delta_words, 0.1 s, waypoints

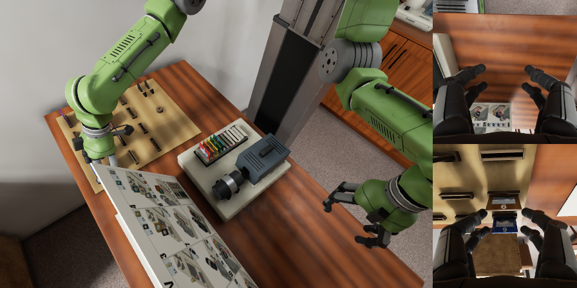R -288 572 278, -24 95 -19, 62 0 -78, 59, tips 19 -38 146, 18 37 147, -18 38 147, -18 -37 147. L 339 472 123, 0 100 0, 62 0 -78, 67, tips 18 41 146, 18 -41 146, -18 -41 146, -18 41 146. Base. Camera 623, 7 83 55, 100 -8 0

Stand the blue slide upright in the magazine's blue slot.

R up 1 close 11t500505500i500495500m500495500r500505500 L right 0 tipaway 0 open 1t500500500i500499500m500499500r500500500 B500500500
